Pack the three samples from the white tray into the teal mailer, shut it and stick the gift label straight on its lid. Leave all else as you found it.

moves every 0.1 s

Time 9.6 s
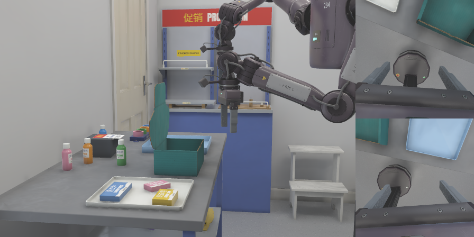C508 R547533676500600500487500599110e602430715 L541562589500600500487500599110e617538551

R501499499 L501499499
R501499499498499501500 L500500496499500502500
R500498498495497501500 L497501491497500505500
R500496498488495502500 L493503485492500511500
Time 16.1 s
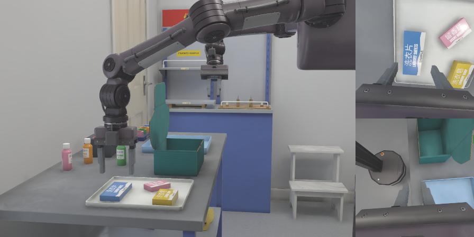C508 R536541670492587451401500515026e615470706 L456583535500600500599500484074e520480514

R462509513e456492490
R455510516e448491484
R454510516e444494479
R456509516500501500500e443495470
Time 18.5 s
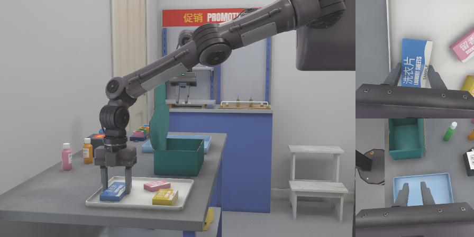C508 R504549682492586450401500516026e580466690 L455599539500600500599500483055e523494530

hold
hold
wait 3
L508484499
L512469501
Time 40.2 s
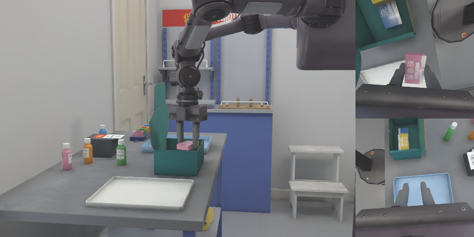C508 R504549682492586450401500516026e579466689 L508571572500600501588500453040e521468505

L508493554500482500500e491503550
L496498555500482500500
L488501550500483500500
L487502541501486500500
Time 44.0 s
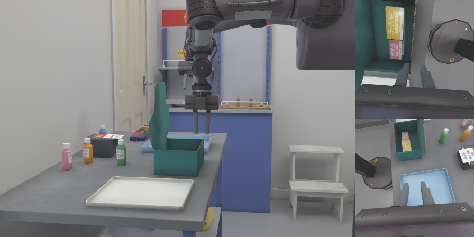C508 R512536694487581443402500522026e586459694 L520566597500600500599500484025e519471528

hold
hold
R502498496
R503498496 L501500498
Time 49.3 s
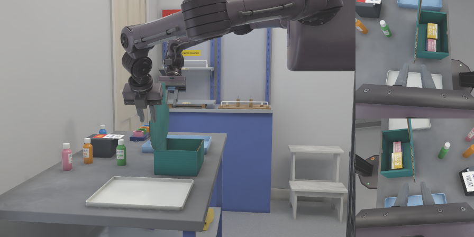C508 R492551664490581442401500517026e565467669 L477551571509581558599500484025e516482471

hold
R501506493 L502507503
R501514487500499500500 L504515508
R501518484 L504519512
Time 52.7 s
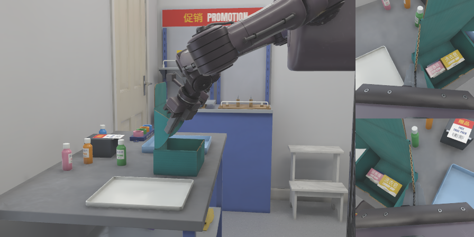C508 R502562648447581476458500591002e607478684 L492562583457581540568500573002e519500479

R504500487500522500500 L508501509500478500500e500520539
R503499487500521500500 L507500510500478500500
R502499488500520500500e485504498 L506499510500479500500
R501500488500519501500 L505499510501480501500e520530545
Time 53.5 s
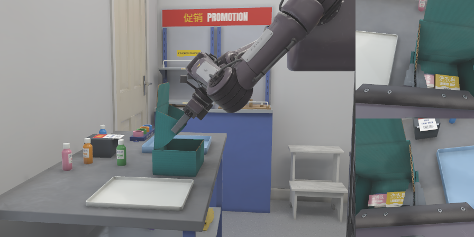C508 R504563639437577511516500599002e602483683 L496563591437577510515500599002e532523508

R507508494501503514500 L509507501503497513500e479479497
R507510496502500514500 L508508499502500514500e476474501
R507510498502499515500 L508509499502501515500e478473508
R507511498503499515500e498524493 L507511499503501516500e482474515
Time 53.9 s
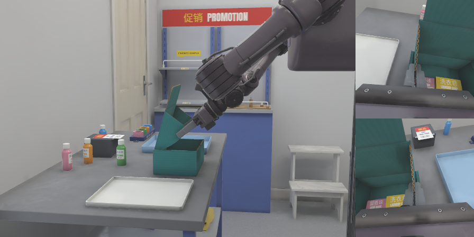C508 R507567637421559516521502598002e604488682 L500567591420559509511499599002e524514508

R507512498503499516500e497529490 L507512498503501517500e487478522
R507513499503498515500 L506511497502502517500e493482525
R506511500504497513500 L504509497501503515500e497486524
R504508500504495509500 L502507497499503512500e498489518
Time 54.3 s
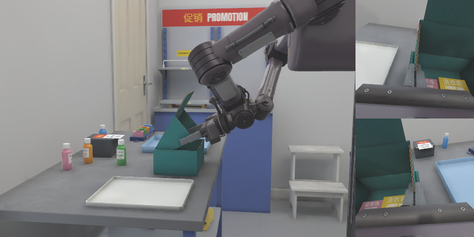C508 R510572637409538517519502598002e602500677 L502573590409539513514498599002e521506517

R503505500504496505500 L501504496499503508500e498492511
R502502499502498502500
hold
R501500498500499499500
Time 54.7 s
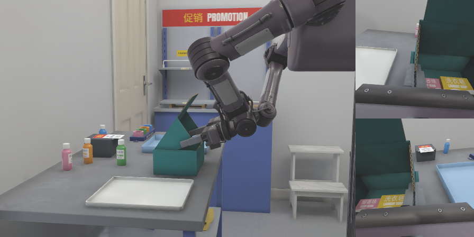C508 R510574638406532515516500599002e602502676 L502574590407533516517500599002e520504520

hold
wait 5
L500499499500500501513
hold
hold
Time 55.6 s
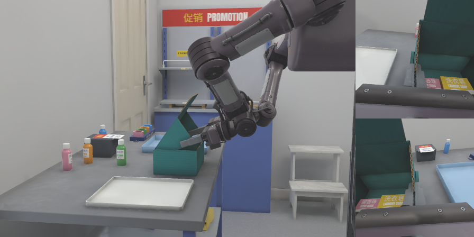C508 R510574638406532515515499599002e602502676 L502574590407533516517500599006e520504520

hold
hold
hold
L506497498
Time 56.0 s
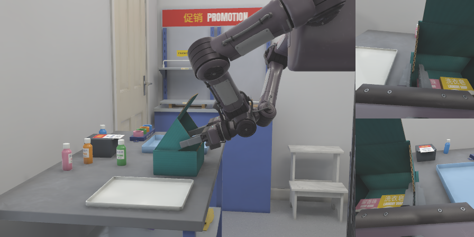C508 R510574638407532515515499599002e602502676 L502574590407532516517500599015e520504520

L518493495
L531491492497505498500e498500490
L542491490492513494500e493493486
L540486488488519492540
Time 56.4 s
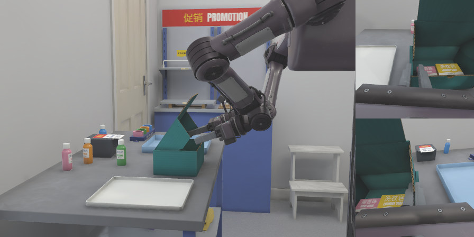C508 R510574638407532515515499599002e602502676 L517570587412540525530507595015e519504515

L526474488486522491540
L506464492486522490540
L490459497486522489540
L481456502486523489540
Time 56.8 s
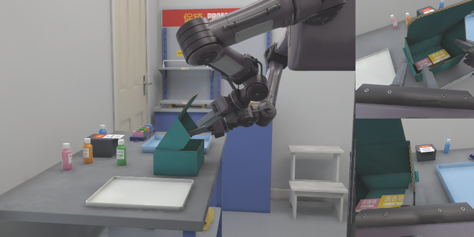C508 R510574638407532515515499599002e602502676 L518554584431560541562518577041e513494497

L479455503487523490540e502489456
L479455501487523491535e498481474
L479454500486523491500e494468486
L479456500486522490500e493456493
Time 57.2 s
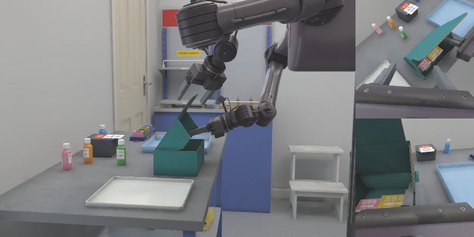C508 R510574638406532515515499599002e602502676 L508535585457577547586521546083e512485483

L479458503486522490500e492446499
Re499499500 L480469513486522489500e493445515
L481489528486523489500e493457537
L483508537486522490500e494478554
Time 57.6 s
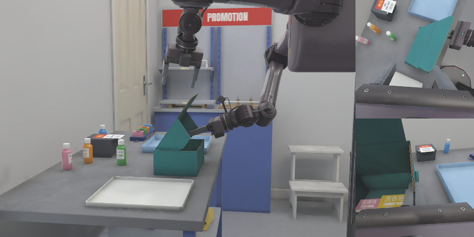C508 R510574638406532515515499599002e602502676 L499526593485591539599512510083e509463490

L487518540487521490500e499482565
L493520534489518491500e505480562
L500517523492513495500e508486548
L505512513496507498500e506496529
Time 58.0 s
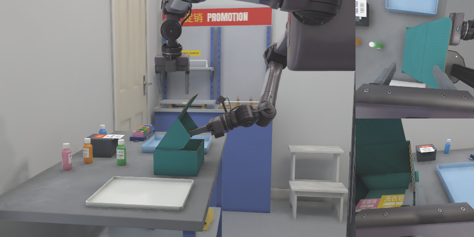C508 R510574638406532514515499599002e602502676 L496534607503597526599501485083e510456515

L504506503499503499500
hold
L501499498
hold
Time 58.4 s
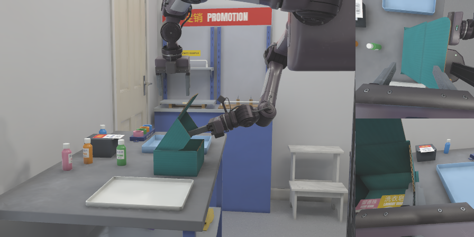C508 R510574638406532515515499599002e602502676 L497534607504597526599500484083e511456518

hold
hold
L501500499
hold
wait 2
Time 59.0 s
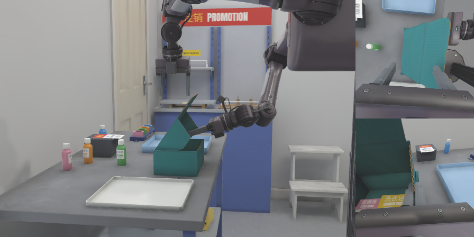C508 R510574638406532515515499599002e602502676 L497535608504597526599500484083e511456518

L508503496
L515507494500501500500
L515509494
L513510496
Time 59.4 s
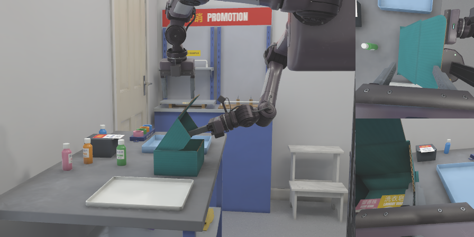C508 R510574638406532514515499599002e602502676 L501537607504597526599500483083e510458516

L512512496
L512514496
L510516496
L508517497
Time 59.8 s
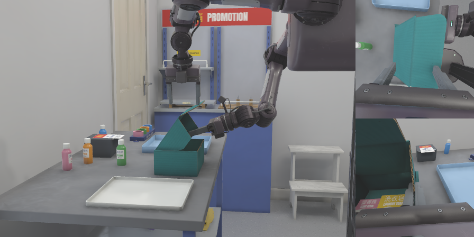C508 R511574638406531514515499599002e602502676 L505542606505596526599500483083e510461515

L506517497
L504518497
L502518498
L500516498
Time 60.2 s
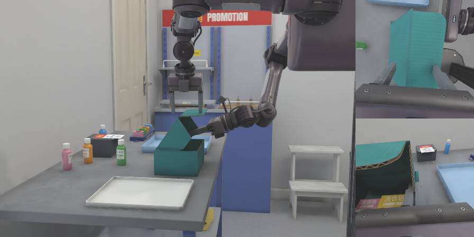C508 R511574638406532514515499599002e602502676 L507550606505596526599499483083e509465515

L498515498
L496516499499500500500
L494517499498500495500e501506511
Re501499501 L492517499498500490500
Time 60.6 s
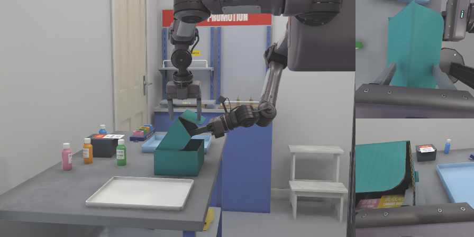C508 R511574638406532514515499599002e602502677 L506557606509597525599496483083e510468518

L491515499498500488500
L491513500498500488500
L492514499498500488500
R501500498 L492514499498500489500
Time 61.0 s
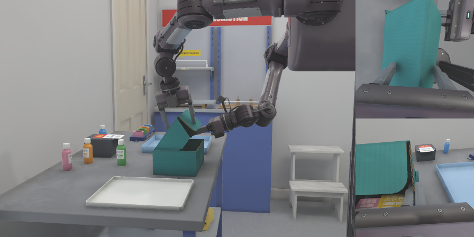C508 R510574638407532515516499599002e602502676 L502561606527594522596477484083e512472526

L494514499497500490500
R501499498499499500513 L495512499498500491500
L498509500
hold
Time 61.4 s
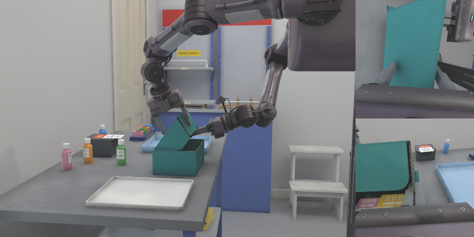C508 R511574638407532516516499599002e602502676 L499564607536591520593466485083e517475535

L504504498500501499500
L504503498
L504503498500500499500
R502499499
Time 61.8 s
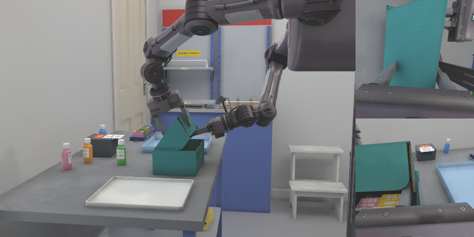C508 R511574638407532515515499599015e602502676 L499565607537591520593466484083e517475536

R511495497
R522492496 L504503498
R528490498 L506506497500500502500
R528489502 L507508497501500507500
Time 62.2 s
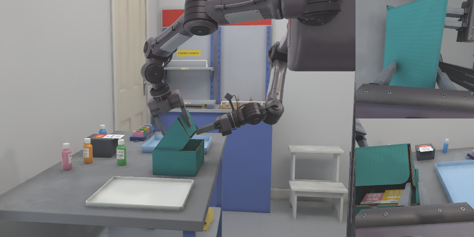C508 R519571637407533514515500599015e607500678 L499565607535592520593468484083e516475534

R521488511 L508511497502500511500
R514489521 L509512497503501513500
R509489526 L508513497503501514500
R507491526 L508513497502500514500
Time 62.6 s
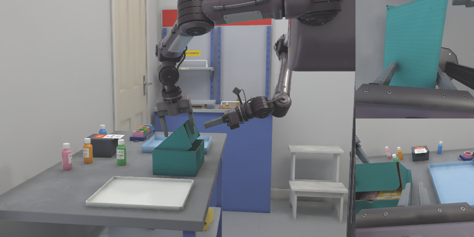C508 R526566645407533515515500599015e615491681 L502569606515596523598489483083e512476523

R506493522 L507512498502500513500
R505494516 L506511498502500512500
R503496508 L505509498502500509500
R501498502 L504507498502500506526
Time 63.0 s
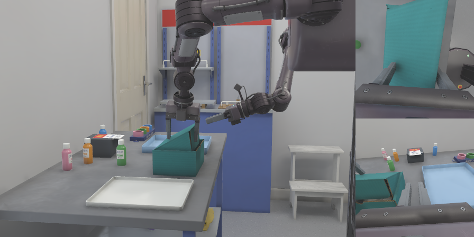C508 R528564653407533514515500599015e619485683 L504573606496596527598509484084e511477519

L505506498501500504500
L507505497500500503500
L509504497500501499500
L508502497499500495500
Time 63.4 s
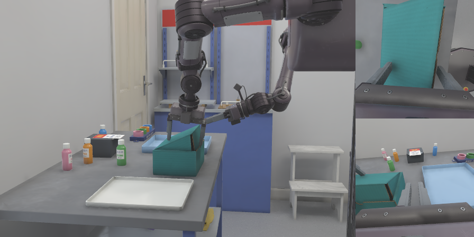C508 R527564653407533514515500599015e619485683 L506575606492596527598513483108e511478518

L506501498499500493500
L507502497499500494500
L507505497499500495500
L506506498499500496500
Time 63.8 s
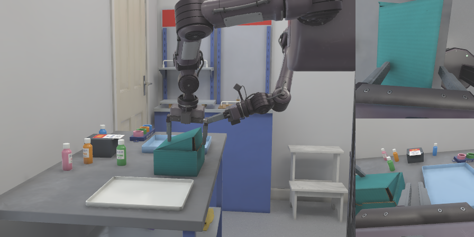C508 R527564653407533514515500599015e619485683 L507575605498596526598506484110e511479518

L505507498499501496500
L505507498
L504506498500500496500
L504505498
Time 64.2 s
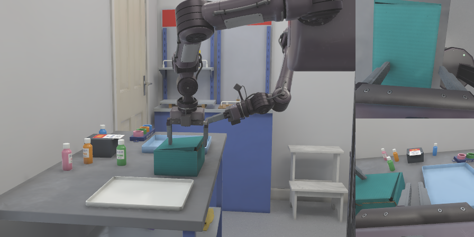C508 R527564653407533514515500599015e619485683 L508578605502597526599502483110e511480519

L504505498
L504506498499500498500
hold
L504503498
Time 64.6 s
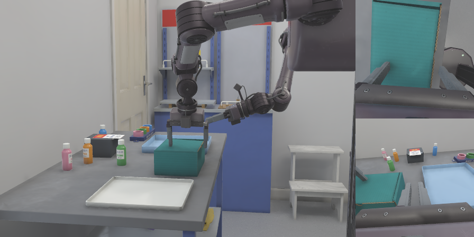C508 R527564653407533514515500599015e619485683 L508579605503597526599502483110e511481519

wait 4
R500499499
hold
hold
hold
R486500501508496499500 L501489495501500498500
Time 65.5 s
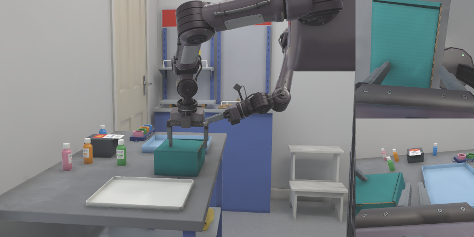C508 R527564653407533514514498599015e619485683 L509579605503597526599502483110e511481519

R470501504517492498500 L496475489503500497460
R458501505523489497500e481504500 L484469477507500496460
R451502506527487496500e476503500 L475473464510500496460
R447501506530485496500e474504499 L470476459510500497500
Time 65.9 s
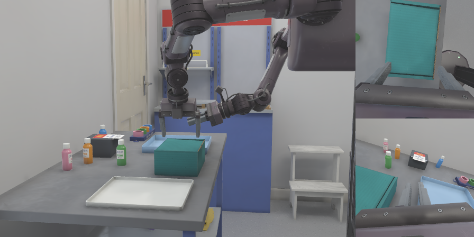C508 R507565656406532509496462592015e612487683 L500567593507593536599499484097e508476502

R447502507531485496515e471506497 L470480460508500498460
R447503508530485496500 L475484468505500499460
R447503509530485496500 L481488476502500499460
R447503509530485496500 L491493487500500500466
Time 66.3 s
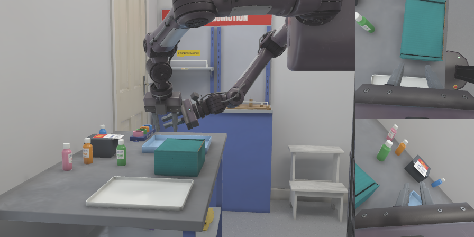C508 R482567660406535503474426562029e599489681 L490560581509590542599498483039e510473486

R447503508530486496500e459503489
R449502507529486497500e457501486 L501500499
R452502507528486497500
R461502506523489497500 L501500498
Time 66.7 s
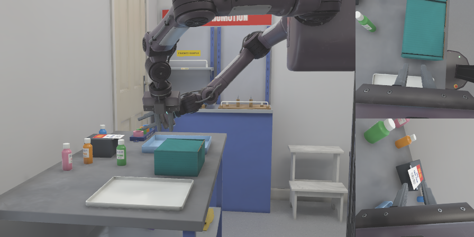C508 R460569664408539499462409518030e582490675 L490560581508591542599498483027e510472485

R471500503517492497500
R485499501509496499500
R497499500503499500500
hold
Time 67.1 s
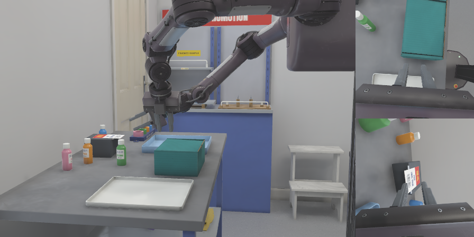C508 R454569665408540498460409505030e575491672 L490560581508591542599498483027e510473485

hold
hold
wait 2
L500499498
hold
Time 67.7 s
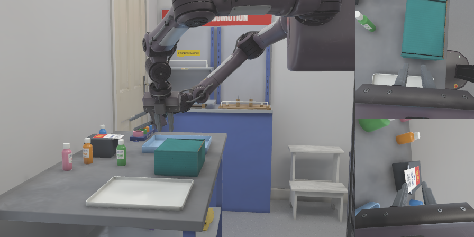C508 R454569665409540499460409505030e575491672 L490561581508591542599498483027e510473485

hold
hold
R498507501
R494515503500499500500
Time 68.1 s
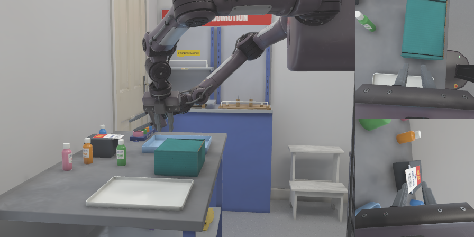C508 R453570665408540499460409505030e574492671 L490560580508591542599498483027e510472485

R490519504
R488519505500499500500
R485515503
R482509503
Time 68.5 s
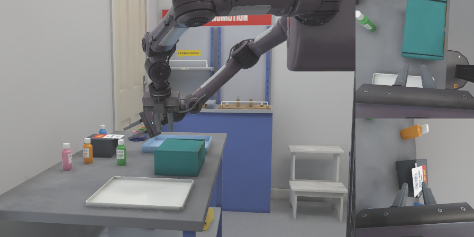C508 R446579668409540497460409505030e568500662 L490560581508591541599498483027e510472485

R483503502
R487500501500500500470
R494497500
R500495499
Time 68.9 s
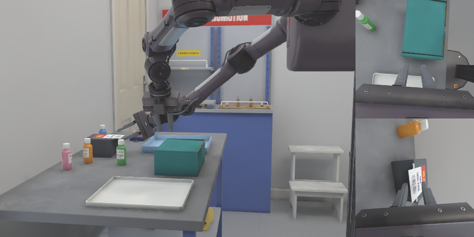C508 R441580668409540497459409505030e563504654 L489560580508591542599498483027e510472485

R502493499
R503494499
hold
hold
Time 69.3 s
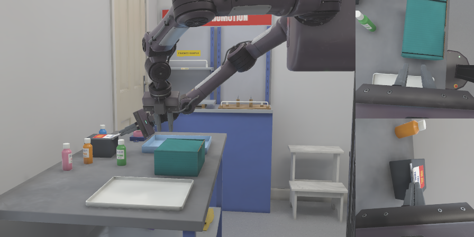C508 R441579668409540497460409505000e563503656 L490560580508591542599498484027e510472485

hold
R501495499
R500491499
R498485499
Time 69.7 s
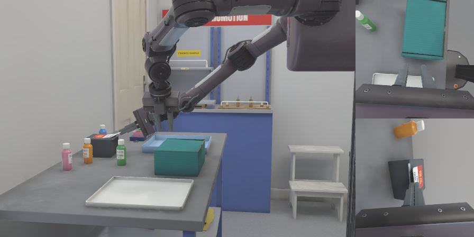C508 R441577668409541497459409505000e564501657 L490560580508591542599498483027e510472485

R495482499
R494479500
R494476500e494486503
R496476500
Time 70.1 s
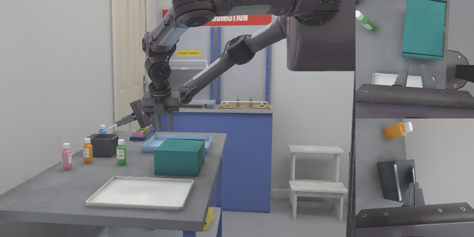C508 R438568669409540497459409505000e563496660 L489560581508591542599498483027e510472485

R499476498
R506473496
R514469492
R524467487
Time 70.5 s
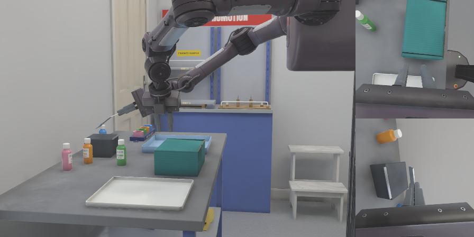C508 R440558667409540497459409505000e568487668 L489560580509591542599498483027e510472485

R531468481
R535472476e527479520
R537477473e525483516
R538484471
